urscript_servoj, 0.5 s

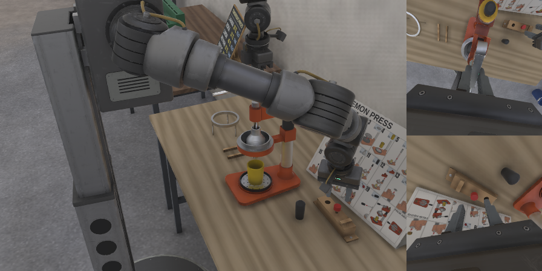R joints 71 28 -115 73 -38 -6 85, 573 -228 123, 17 19 -97, -77 64 0, 43. L joints 105 1 -108 113 -68 7 26, 409 17 392, 0 0 -100, 8 -100 0, 15. Torso joints 904. Base. Camera 24 -1080 973, 16 82 -54, 97 -23 -6
servoj([1.2376, 0.4881, -2.0150, 1.2736, -0.6559, -0.1024, 1.4802]) # right
rq_move(156) # right
servoj([1.8353, 0.0137, -1.8812, 1.9690, -1.1897, 0.1308, 0.4513]) # left
rq_move(220) # left
set_torso([0.904])
set_base([0.000, 0.000, 0.0000])

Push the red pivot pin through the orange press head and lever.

servoj([1.1827, 0.4385, -2.0140, 1.1605, -0.6183, -0.0705, 1.4411]) # right
servoj([1.8165, 0.0217, -1.8923, 1.9653, -1.1802, 0.1116, 0.4299]) # left
rq_move(255) # left
set_base([0.000, 0.000, 0.0001])
